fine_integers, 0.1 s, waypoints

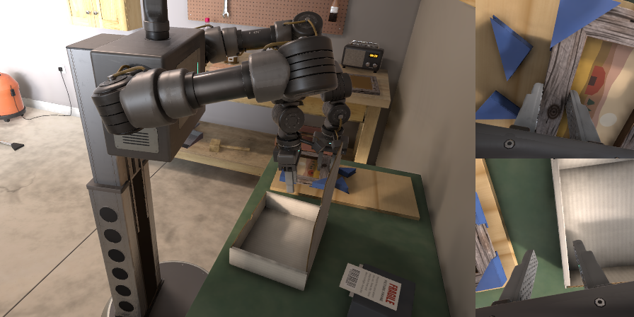R 445 -40 962, 17 -2 -99, -13 -99 0, 45. L 557 154 915, 0 0 -100, -99 12 0, 29. Base. Camera 410 -889 1525, -13 85 -50, 98 17 4
44478,-3968,96227,31133,-2025,2670,4549,55668,15426,91454,-20775,23541,-37,2947,0,0,0

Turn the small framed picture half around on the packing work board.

44486,-3895,96245,31130,-2020,2737,4549,55690,15523,91245,-20898,23508,-12,4648,-1,0,8
